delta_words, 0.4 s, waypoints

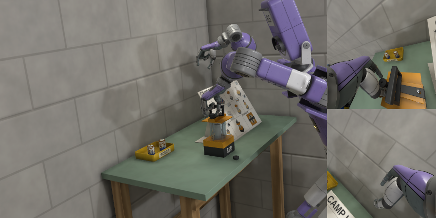R 181 263 1988, -32 94 12, -88 -34 33, 28, tips 16 17 124, 15 77 126, 6 44 74, -10 40 66. L 168 445 1672, -1 100 1, 100 1 3, 19, tips 15 -23 124, 15 -71 125, 6 -44 74, -10 -40 66. Base. Camera 643, -2 23 97, 99 11 0

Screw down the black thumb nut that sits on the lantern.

R right 0 tipaway 0 close 1t500500500i500500500m500500500r500500500 L right 1 down 1 near 1 ccw 9 close 15t500491500i500509500m500500500r500500500 B500500500
